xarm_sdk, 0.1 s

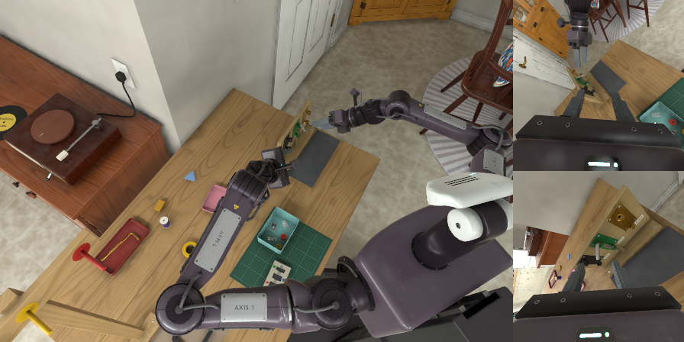R 606 -145 948, 52 55 -65, -3 -75 -66, 50. L 466 77 1064, 32 -71 -63, -80 15 -58, 50. Base. Camera 45 415 1932, 44 -23 -87, -45 -89 1
right.set_servo_cartesian([606.4, -144.5, 947.6, -134.3, -21.7, -23.4])
right.set_gripper_position(385)
left.set_servo_cartesian([466.3, 77.5, 1063.9, -137.5, -31.6, -126.1])
left.set_gripper_position(387)
base.move(0.0, 0.0, 0.0)

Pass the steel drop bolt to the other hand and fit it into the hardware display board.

right.set_servo_cartesian([590.1, -161.5, 967.9, -134.4, -21.5, -23.2])
left.set_servo_cartesian([466.3, 77.4, 1063.9, -137.6, -31.5, -126.1])
